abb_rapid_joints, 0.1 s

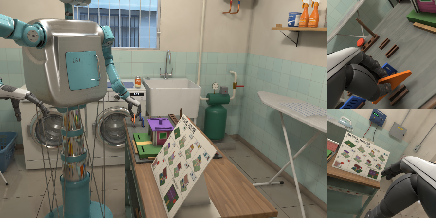R joints 2 112 -51 108 -148 -33 -118, 337 -431 1130, 16 36 -92, 88 38 30, 96, tips 15 -12 123, 21 106 124, 4 106 125. L joints -58 39 -4 123 -27 -53 96, 130 397 888, 0 0 -100, -73 -68 0, 2, tips 16 -37 123, 23 -54 125, 6 -54 125. Torso joints 497. Base. Camera 1279 -980 1450, -53 80 -27, 83 56 4
T_ROB_R: MoveAbsJ [2.5,111.9,-50.9,107.8,-147.7,-32.7,-117.7], vmax, fine, tool0;
T_ROB_R: g_MoveTo 96.0;
T_ROB_R: Set_thumb [15.0,-12.0,123.1];
T_ROB_R: Set_index [21.2,105.6,124.2];
T_ROB_R: Set_middle [4.1,106.3,125.3];
T_ROB_L: MoveAbsJ [-57.9,39.0,-3.8,122.6,-27.0,-53.2,95.8], vmax, fine, tool0;
T_ROB_L: g_MoveTo 1.8;
T_ROB_L: Set_thumb [15.6,-37.4,123.4];
T_ROB_L: Set_index [23.3,-54.4,125.3];
T_ROB_L: Set_middle [5.9,-54.1,124.6];
Set_torso [496.8];
Set_base [0.0,0.0,0.0];

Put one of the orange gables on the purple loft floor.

T_ROB_R: MoveAbsJ [2.5,112.1,-50.8,107.9,-147.7,-32.7,-117.5], vmax, fine, tool0;
T_ROB_L: MoveAbsJ [-57.7,46.0,-3.7,129.5,-22.1,-56.0,90.6], vmax, fine, tool0;
T_ROB_L: g_MoveTo 0.0;
T_ROB_L: Set_thumb [16.4,-45.3,120.6];
T_ROB_L: Set_index [22.4,-49.4,123.3];
T_ROB_L: Set_middle [6.5,-50.6,122.8];
Set_torso [495.6];
Set_base [0.0,-0.2,0.0];
